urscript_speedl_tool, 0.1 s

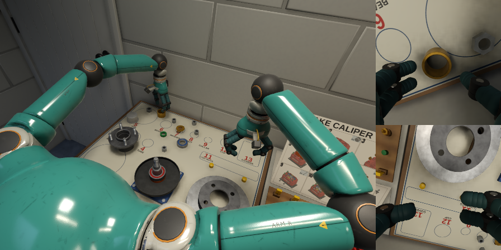R 199 494 417, 0 100 -1, -99 0 10, 47, tips 0 -33 129, 12 31 130, -12 31 130. L -108 644 850, 0 100 0, -61 0 79, 52, tips 0 35 146, 12 -34 147, -12 -34 147. Base. Camera 710, 3 67 74, 100 -5 0

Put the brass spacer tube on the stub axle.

speedl(in_tool([0.000, 0.000, 0.000, 0.00, 0.00, 0.00]), a=5) # right
rq_move(160) # right
set_thumb([0.000, 0.000, 0.000]) # right
set_index([0.000, 0.000, 0.000]) # right
set_middle([0.000, 0.000, 0.000]) # right
speedl(in_tool([0.005, -0.002, 0.082, 0.00, 0.00, 0.00]), a=5) # left
rq_move(149) # left
set_thumb([0.000, 0.000, 0.000]) # left
set_index([0.000, 0.000, 0.000]) # left
set_middle([0.000, 0.000, 0.000]) # left
set_base([0.000, 0.000, 0.00])
